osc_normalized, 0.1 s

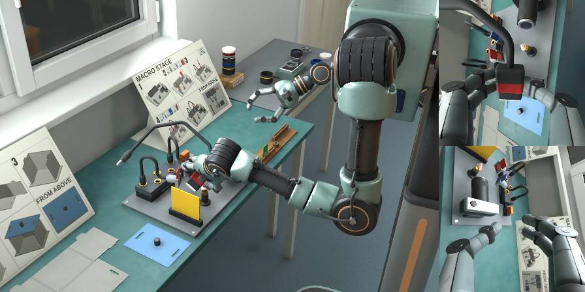R 418 -176 955, 74 41 -53, 62 -14 77, 30, tips 0 -24 146, 12 23 146, -12 23 147. L 465 140 902, 49 -47 -73, -80 8 -59, 34, tips 0 23 145, 12 -29 146, -12 -27 147. Base. Camera -10 1158 1744, 32 -77 -55, -93 -38 0

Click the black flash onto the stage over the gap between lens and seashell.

[0.070, 0.047, 0.038, -0.050, -0.020, 0.111, 0.53, 0.000, 0.000, 0.000, 0.000, 0.000, 0.000, 0.000, 0.000, 0.000, 0.018, -0.061, 0.014, -0.089, 0.041, -0.014, 0.69, 0.000, 0.000, 0.000, 0.000, 0.000, 0.000, 0.000, 0.000, 0.000, 0.000, 0.000, 0.000]
